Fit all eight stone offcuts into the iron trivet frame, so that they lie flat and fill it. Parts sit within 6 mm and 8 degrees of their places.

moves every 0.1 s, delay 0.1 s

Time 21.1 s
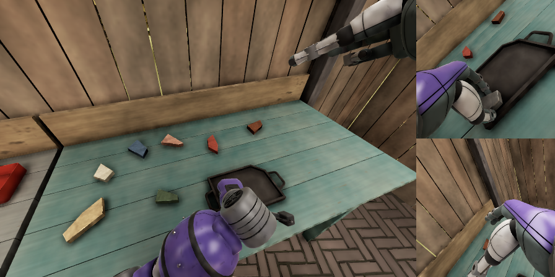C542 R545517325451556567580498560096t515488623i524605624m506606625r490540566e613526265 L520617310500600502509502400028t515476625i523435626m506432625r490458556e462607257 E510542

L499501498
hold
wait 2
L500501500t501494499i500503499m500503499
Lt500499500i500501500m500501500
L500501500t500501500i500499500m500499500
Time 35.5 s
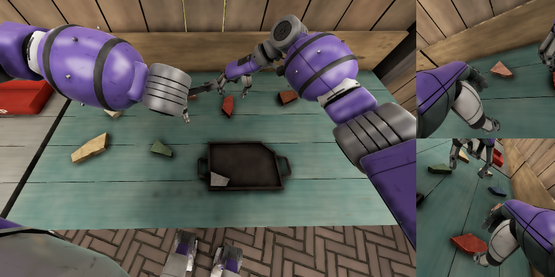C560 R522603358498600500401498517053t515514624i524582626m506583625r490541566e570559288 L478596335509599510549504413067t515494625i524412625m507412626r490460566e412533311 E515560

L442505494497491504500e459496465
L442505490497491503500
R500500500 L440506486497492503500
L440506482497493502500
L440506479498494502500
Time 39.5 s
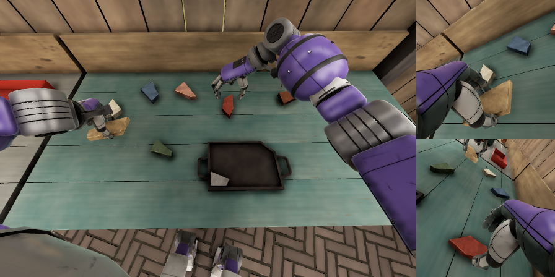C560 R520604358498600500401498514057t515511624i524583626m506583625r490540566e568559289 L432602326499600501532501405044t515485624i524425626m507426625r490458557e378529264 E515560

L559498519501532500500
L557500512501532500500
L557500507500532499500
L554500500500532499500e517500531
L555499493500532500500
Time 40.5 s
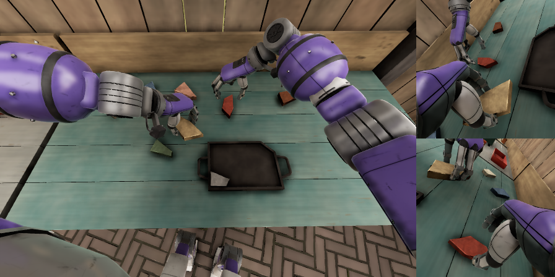C560 R520604358498600500401498514057t515511624i524583626m506583625r490540566e568559289 L489602321501600501426502432044t515485624i524425626m507426625r490457556e398532299 E515560

L550501460500531500500e536500532
L546503460499529500500e539502530
L539506464499525500500e538504526
R500500500 L528509473500518499500e529506518
L517510483500511499500
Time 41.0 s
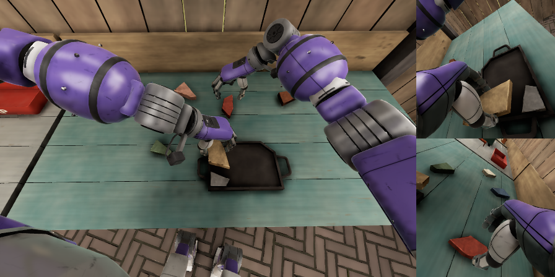C560 R520604358498600500401498514057t515511624i524583626m506583625r490540566e568558289 L509604303501600501404501471044t515485624i524425626m507426625r490457556e413533311 E515560

L507506493500505500500
L502502498
hold
hold
L500502501499500499500
L500505501499501499500
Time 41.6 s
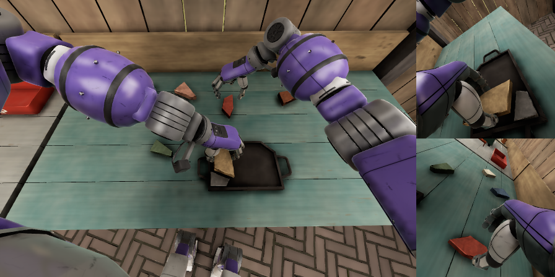C560 R520604358498600500401498514057t515511624i524583626m506583625r490540566e568559289 L512606301501600501403502478044t515485624i524425626m507426625r490457556e419535314 E515560

L499507501
L499508501
L500509500
L500509499
L497507501
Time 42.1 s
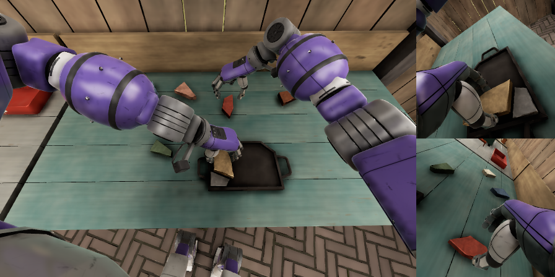C560 R520604358498600500401498514057t515511624i524583626m506583625r490540566e568559289 L512610301502600500402502478044t515485624i524425626m507426625r490457556e418538314 E515560

L493504502
L493502502
L495501501
hold
hold
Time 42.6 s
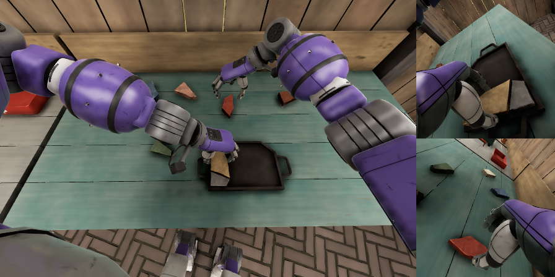C560 R520604358498600500401498514057t515511624i524583626m506583625r490540566e568559289 L510612301502600500402502478044t515485624i524425626m507426625r490457556e416538312 E515560

hold
R500511500t500506500i500495500m500495500 L500500500t501494499i499504499m500503499
R500521500 L500501500t500501500i500501500m500501500
R499524499t500506500i500495500m500495500 Li500499500m500499500
R499520500t500504500i500495500m500496500 Lt500501500i500498500m500498500
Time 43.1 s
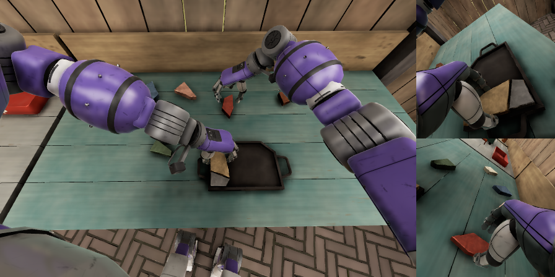C560 R520609358498600500401498514048t515516624i524578626m506579625r490540566e567560289 L510613302502600500402502478046t516487624i524425626m507426625r490457556e416539312 E515560

R499515500t500504500i500494500m500496500 Lt500501500i500497500m500497500
R500509500i500494500m500496500 L500499500t500502500i500497500m500497500
R500504500t500504500i500494500m500496500 L500496500t500507500i500491500m500490500r500501504
R500502500t500504500i500494500m500496500 L500492500t500508500i500490500m500489500r500502506
Rt500499500i500499499m500496500 L500487500t500505500r500503507
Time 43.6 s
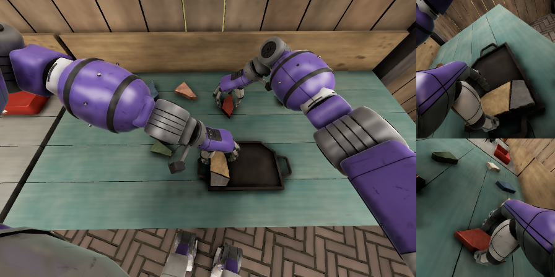C560 R520615358498600500401498514037t515519625i524571626m506573625r490540566e565562288 L510611302502600500402502478058t515491624i524418626m507418626r490458558e416538312 E515560

Rm500496500 L499483501r500501505
Rm500496500 L495483506500499500500r500500504
Rt500505499i500497500m501500500r500500499 L488485514500498500500
Rt500510499i499495500m500499500r500500498 L475488528500497500500e476478485
R500499500t501514498i499494499m500497499r500500497 L464491541500495500500e469473479
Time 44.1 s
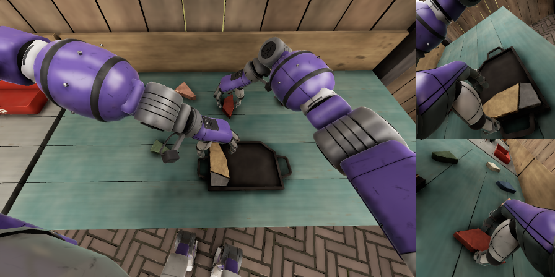C560 R520615358498600500401498514036t515518624i524570625m506570625r490540566e565562288 L506604305502600500403502477067t515495624i524412626m507412625r490459566e412532311 E515560

R499497500i499494499m500496498r500500497 L458494547500494500500e469481475
R500494500t501513498i499492499m500494498r500500497 L457496549500494500500e470492474
R500488500i499492498r500500497 L457498549500494501500e475498477
R501482499500501500500r500500497 L457500549500494501500e480504480
R502478497500505500500r500500497 L456500550500494501500
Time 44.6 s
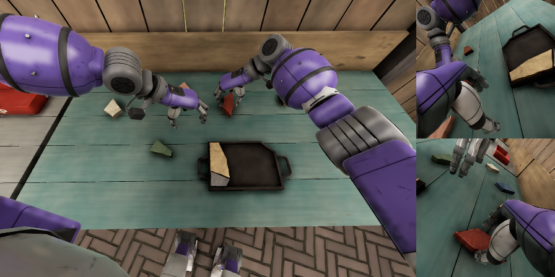C560 R520612358498600500401498514034t515520625i524570626m506569625r490540561e566561288 L485601330502600500406502467067t515495624i524412626m507412625r490459566e398525299 E515560

R505477492500511500500 L455500550500494501500
R509483483500521500500r500501497 L458500547500494500500
R513485475500530500500 L459500547500494500500
R514490470500536500500 L459501546501494501500
R515493467500540501500r500501499 L458501548501494501500
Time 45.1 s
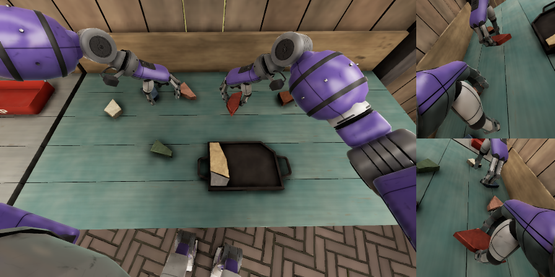C560 R524603351499600501411499546034t515520625i524569625m506569625r490541557e580566280 L463602355503600500410502456067t515495624i524412626m507412625r490459566e393528294 E515560

R515496466500541501500 L460502545501495501500e510503512
R515497466500542501500 L464503541500495500500
R515498467499542501500 L473504531501496500500
R515500468499541501500 L483507519501497501500
R515500468500541500500 L492504509
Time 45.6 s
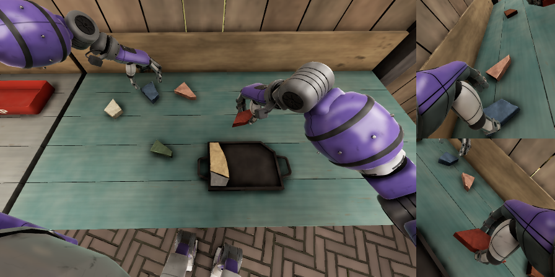C560 R533602334499600502466498594034t515520625i524569625m506569625r490542556e594575262 L445603374503600501414502449067t515495624i524412626m507412625r490459566e398531299 E515560

R515500467500542500500 L497502503
R515500467499542500500
R515501467499541500500e485516495 L500501500500500500500
R512503474499533499500
R508503481499524499500e492505502 L500500500
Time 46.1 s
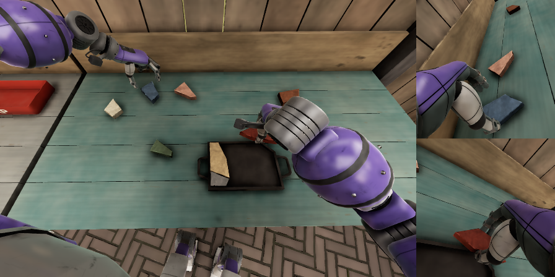C560 R541602317500600503536497593034t515520625i524569625m506569625r490542556e590584254 L444604376502600501414502448067t515495624i524412626m507412625r490459566e399531300 E515560

R503503486499518500500e515474520 L500499500
R505504488499516500500e532446535
R509508490498514499500e527450530
R508510491498512499500e513468519
R503507494499507500500e504485509
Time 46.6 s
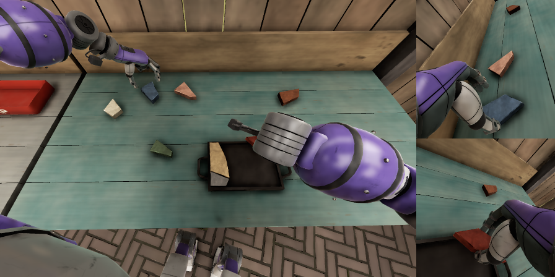C560 R544605310501600502564498577034t515520625i524569625m506569625r490542556e598568264 L444604376502600501414502448067t515495624i524412626m507412625r490459566e399531300 E515560

hold
hold
Rt502513498r500501499
R500500501
R500502501500501501500
R500504501
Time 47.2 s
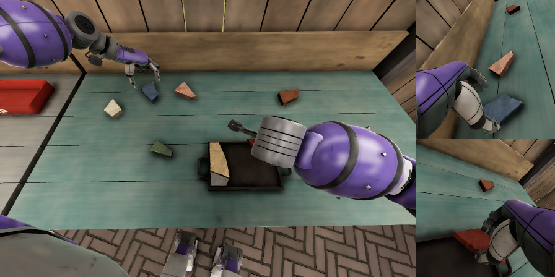C560 R545606310501600502565498576034t515520625i524569625m506569625r490543556e598567265 L444604376502600501414502448067t515495624i524412626m507412625r490459566e399531300 E515560

R500507501
R500509501500501500500
R500510500
R500509500
R501507501
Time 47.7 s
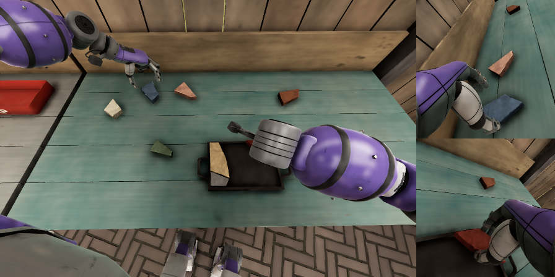C560 R545610310500600502567499574034t515520625i524569625m506569625r490543555e598569264 L444604376502600501414502448067t515495624i524412626m507412625r490459566e399531300 E515560

R502504502
R502502502
R501501501
R501501500
hold
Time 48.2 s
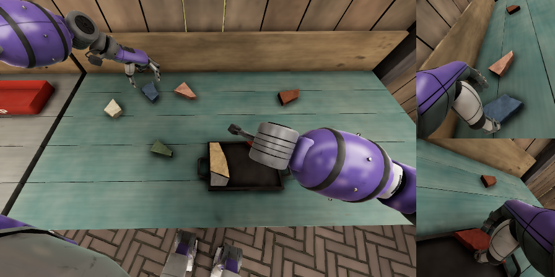C560 R545612311500600502567499574034t515520625i524569625m506569625r490543555e598569263 L444604376502600501414502448067t515495624i524412626m507412625r490459566e399531300 E515560

hold
Ri500493499m499496499 L500502500t500499500m499501500
R500500500t501506499i500497499m500498499 L500511500t500495500i500504500m499505500
Rt500499500i499500500m501500500 L500521500
Ri499501500m500501500 L500524501t500495500i500504500m500505500
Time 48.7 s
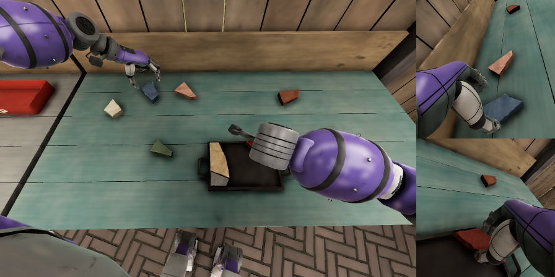C560 R545613311500600502567499574035t515520625i524570625m506569625r490543555e598569263 L444606376502600501414502448065t515493624i524413626m506414625r490459566e399532300 E515560

R500500501t500499500i500502500m500502500 L500521501t500496500i500505500m500505500
Rt500498500i500502500m500503500 L500515500t499496500i500505500m500505500
R500500500t500497500i500504500m500504500 L500509500t499496500i500505500m500505500
R500496500t500492500i500509500m500510500r500498504 L500504500t500496500i500505500m500505500
R500492500t500489500i500514500m500514500r500499505 Lt500496500i500505500m500505500
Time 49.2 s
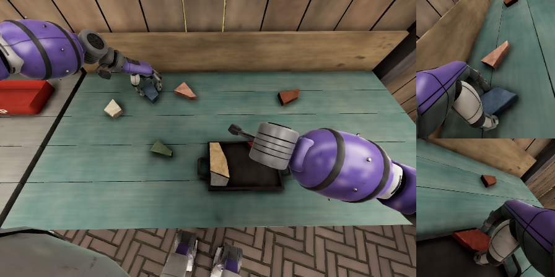C560 R546613311500600502567499574041t515516625i523573625m507573625r490543555e598569263 L444615376502600501414502448050t515486624i524421626m506422625r490459566e401537302 E515560

R500487500t500485500i500517500m500517500r500499505 Lt500501500i500506500m500501500
R500483500500499500500t500484500i500517500m500517500r500499506 Li500506500
R500480505500496500500t500490500r500499505e503488507 Lt500496499i499501499m500502499
R500477513500491500500t500496499r500499504 Lt501489499i499502499m500505499r500500498
R501473525499482500500 L499500500t501485498i499504499m500506498r500500497
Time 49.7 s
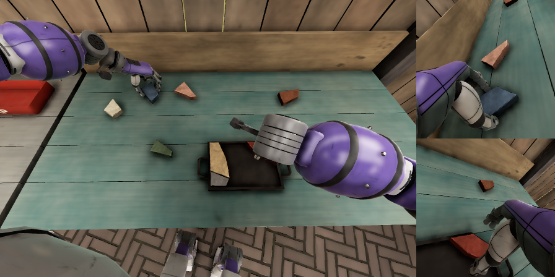C560 R545606311500600502565498576085t515496625i524596626m507596625r490541564e599566265 L444615376502600501414502448047t515487624i524427626m506424625r490459566e401537302 E515560

R503469536499475499500 Lt501487499
R503469542500470500500 L500497500i499506499m500507498r500500497
R503469544501468500500e514470501 L500494500r500500497
R503470545501468500500e510472503 L500487500
R503472544500469500500e505476505 L501482500500499500500i500506499r500500497e496487498
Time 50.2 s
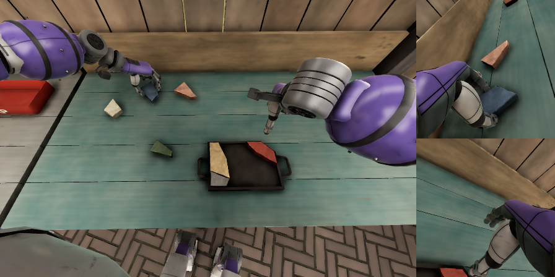C560 R546589331501600501521499598086t515496624i523597626m507597625r490540566e606550268 L443614376502600501414502448044t515485624i523426625m506425625r490459561e400536301 E515560

R502476540500471501500e501482507 L507478496500497500500
R502479535501475501500e498486508 L514478490500495500500
R501485525501482501500e497491507 L524481479500491500500t500488498m500506499r500499498
R501490515501489500500 L534484472500487500500
R500496507501494500500 L538490468499485500500
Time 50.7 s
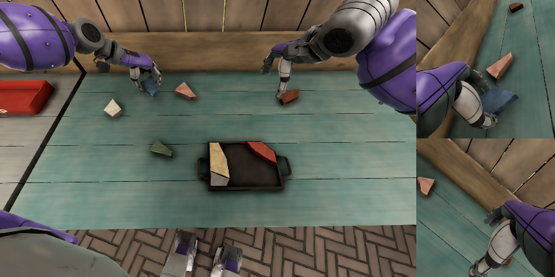C560 R547579348500600501481499598086t515496624i523597626m507597625r490540566e605544271 L449605372501600501419502442044t515485624i524426625m506425625r490459558e397529298 E515560

R500499503 L539493468499485499500r500499499e495493494
L538496468500485499500e497503497
L539498467500484500500
L543499466500483500500
L546498465500482499500
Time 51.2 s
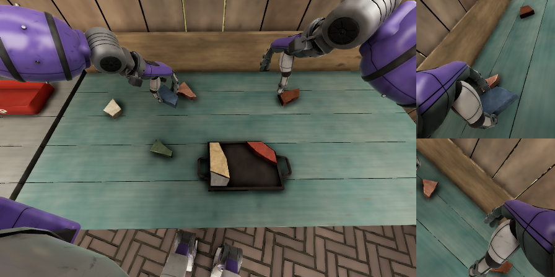C560 R547578350500600502475498597086t515496624i523597626m507597625r490540566e605543271 L468602355501600501436501423044t515484624i524426625m506425625r490457556e395526296 E515560

L547499463500481499500
L548499462500481499500e537509531
L548499462500481499500e549509535
L547499462500481500500e559513535
L546501461500481500500e567517532
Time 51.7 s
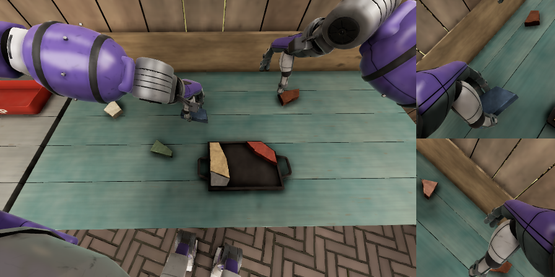C560 R547578350500600502476498597086t515496624i523597626m507597625r490540566e605543272 L495601334501600502467502406044t515484624i524426625m506425625r490457556e417532313 E515560

L547501461500481500500e576519527
L546502462500482500500e578520519
L542504465499483500500e574522509
L537506469499485500500e568516502
L526508479500490500500e550504499
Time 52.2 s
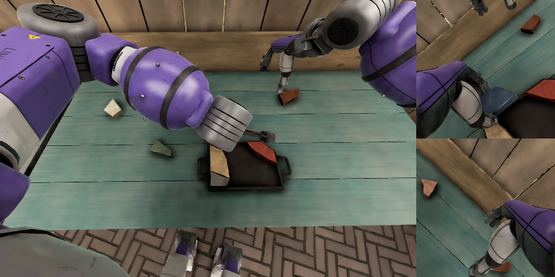C560 R547578350500600502476498597086t515496624i523597626m507597625r490540566e605543271 L518603315501600501499501400044t515484624i524426625m506425625r490457556e453542322 E515560

L516509486500494500500e535497498
L507506494500497500500e517496499
hold
hold
L499500500t502488498m500507498r500499499
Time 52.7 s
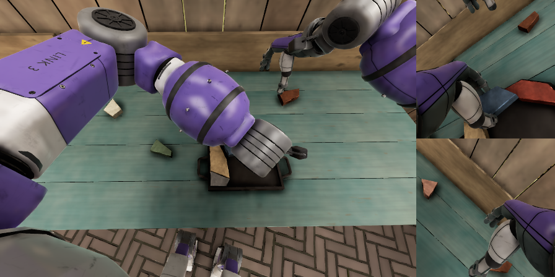C560 R547578350500600502476498597086t515496624i523597626m507597625r490540566e605543272 L524606310500600502507502400044t515484624i524426625m506425625r490457556e463541321 E515560

hold
hold
L500502500
L501505500500499500500
L501507499
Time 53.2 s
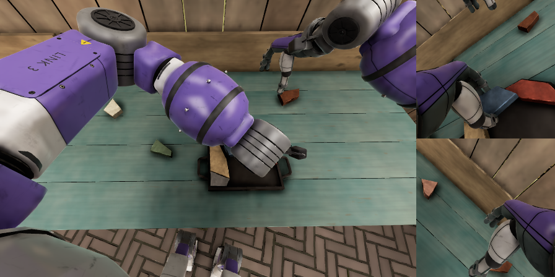C560 R547578350500600502476498597086t515496624i523597626m507597625r490540566e605543271 L524606310500600502507502400044t516485624i524426625m506425625r490456555e463542321 E515560

L500508499
L500509500
L500510501
L500507501
L499504502
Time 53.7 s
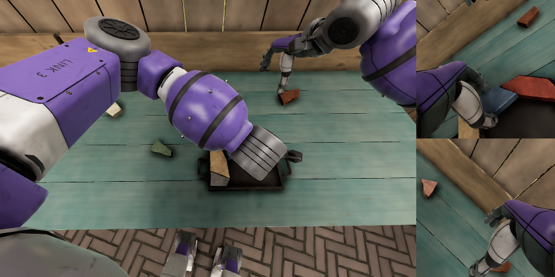C560 R547578350500600502476498597086t515496624i523597626m507597625r490540566e605543271 L524611310500600502508502400044t516485624i524426625m506425625r490456555e463545321 E515560

L499502503
L499502502t500488498i499505499
hold
hold
hold
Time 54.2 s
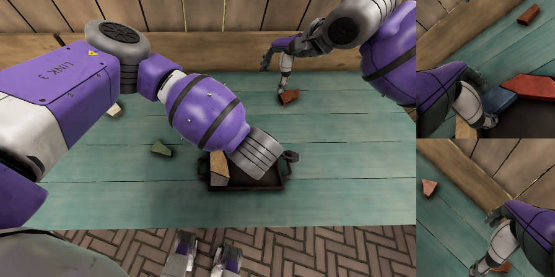C560 R547578350500600502476498597086t515496624i523597626m507597625r490540566e605543271 L524612311500600502508502400044t515485624i524426625m506425625r490456555e462545321 E515560

R493502497500498500500 L500500500t500494500i500503500m500503499
R487503494500496500500 Lt501500500i501500500m500501500
R489503495500496500500 Lt500501500i500499500m500499500
L500500500t500501500i500498500m500498500
Lt500502500i499497500m500497500
L500500500t500502500i500497500m500497500
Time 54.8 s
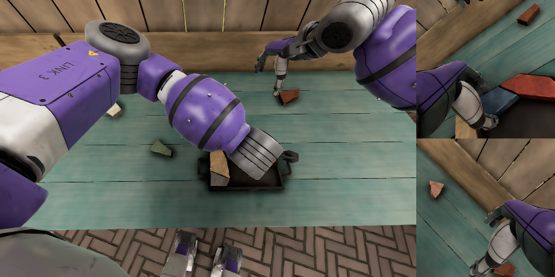C560 R544579348500600502471498596086t515496624i523597626m507597625r490540566e604544272 L524613311500600502508502400048t516487624i524424625m506423625r490456555e463545321 E515560

L500496500t499507500i500491500m500491500r500502504
L500492500t499511500i500487500m500487500r500503506
L500487500t499508500r500502507e501490502
L499483501t500504500r500501506
L494482505500504500500i500498500r500500504
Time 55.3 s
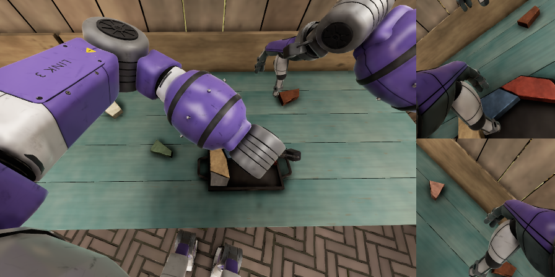C560 R544579348499600502471498596086t515496624i523597626m507597625r490540566e604544272 L524610311500600502508502400071t515497624i524411625m506411625r490459561e462544321 E515560

L485485511500509501500r500500503
L471488523500518501500
L458491532500526500500e420468497
L450493536500531500500e406469484
R496501498500499500500 L446495536500532500500e404474470
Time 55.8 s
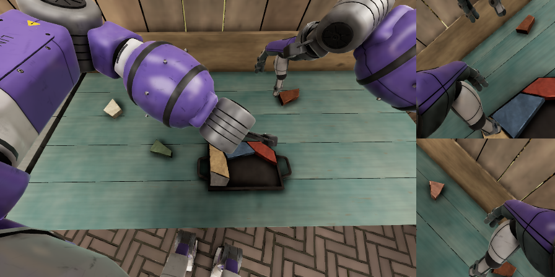C560 R544579348499600502471498596086t515496624i523597626m507597625r490540566e604544272 L513603320500600502484502401073t515497624i524409625m506409625r490459566e442533322 E515560

R479506490500493500500 L446498534500533500500e411481459
R461512481500486500500 L446500532500533500500e426483455
R454512479500483500500 L451500527500529500500e447484460
R457512480499484500500 L455500522499526500500e464483468
R462511482499486500500 L461499518500524500500e479481478
